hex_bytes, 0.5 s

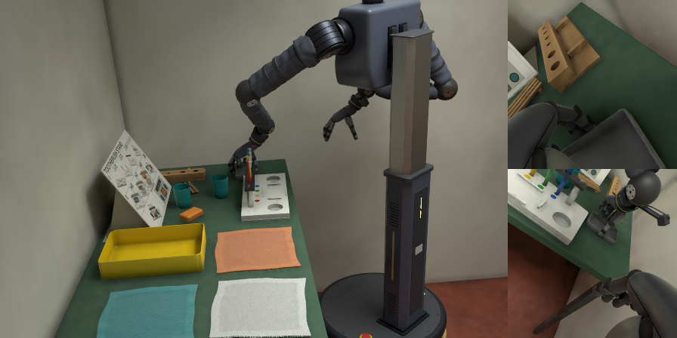R 302 766 2128, 0 100 0, -100 0 7, 96, tips 15 -12 123, 21 106 124, 4 106 125, -13 107 122, -28 104 102. L -105 887 2143, 0 100 0, 100 0 1, 76, tips 15 0 125, 24 -90 125, 6 -90 125, -9 -40 60, -21 -40 54. Base. Camera 906, -3 38 92, 100 7 0

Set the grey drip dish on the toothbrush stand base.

8008008008008008000008008008008008008008008008008008008008008008008068047168008008005CF8008008008008008008008008007F57EA7EB7FA7EE7E8800800800
